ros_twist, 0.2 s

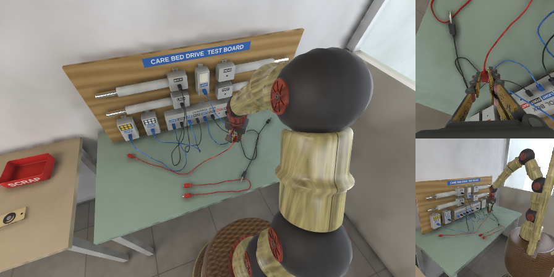R 525 -144 938, 19 -17 -97, 68 73 1, 17. Base. Head -19 52. Camera 44 166 1648, 58 -20 -79, -32 -95 0

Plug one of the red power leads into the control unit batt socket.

twist: {linear: {x: 0.177, y: -0.109, z: 0.099}, angular: {x: 0.00, y: 0.02, z: 1.08}}
gripper: {position: 0.000}
cmd_vel: {linear: {x: 0.000, y: 0.000}, angular: {z: 0.00}}
head: {pan: 0.00, tilt: 0.00}
